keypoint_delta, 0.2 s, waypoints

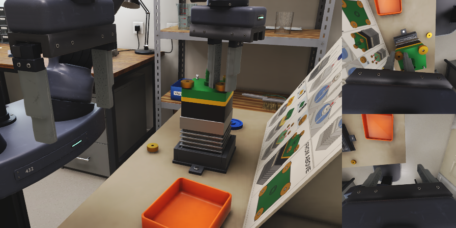R -105 124 320, 0 100 0, -36 0 -93, 96. L 87 137 492, 0 100 0, -75 0 66, 21. Camera 301, 0 37 93, 100 0 0

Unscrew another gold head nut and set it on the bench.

R500500500 L500500499511499478489500524
